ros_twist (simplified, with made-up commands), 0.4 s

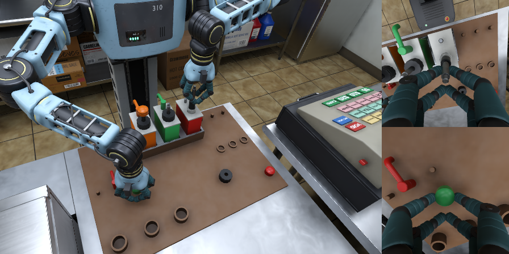R 546 -207 53, 0 0 -100, 50 87 0, 26, tips 18 -22 130, 19 20 131, -19 7 127, -19 -6 127. L 398 49 216, -2 -1 -100, 26 97 -2, 6, tips 18 11 130, 19 -11 131, -19 -5 129, -19 6 129. Base. Camera 862 -257 703, -55 36 -75, 46 88 9

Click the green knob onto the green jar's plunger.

right_twist: {linear: {x: 0.000, y: 0.000, z: 0.000}, angular: {x: 0.00, y: 0.00, z: 0.00}}
right_gripper: {position: 0.010}
right_thumb: {thumb_x: 0.000, thumb_y: 0.000, thumb_z: 0.000}
right_index: {index_x: 0.000, index_y: 0.000, index_z: 0.000}
right_middle: {middle_x: 0.000, middle_y: 0.000, middle_z: 0.000}
right_ring: {ring_x: 0.000, ring_y: 0.000, ring_z: 0.000}
left_twist: {linear: {x: 0.001, y: -0.001, z: -0.015}, angular: {x: 0.00, y: 0.00, z: 0.00}}
left_gripper: {position: 0.000}
left_thumb: {thumb_x: 0.000, thumb_y: 0.000, thumb_z: 0.000}
left_index: {index_x: 0.000, index_y: 0.000, index_z: 0.000}
left_middle: {middle_x: 0.000, middle_y: 0.000, middle_z: 0.000}
left_ring: {ring_x: 0.000, ring_y: 0.000, ring_z: 0.000}
cmd_vel: {linear: {x: 0.000, y: 0.000}, angular: {z: 0.000}}
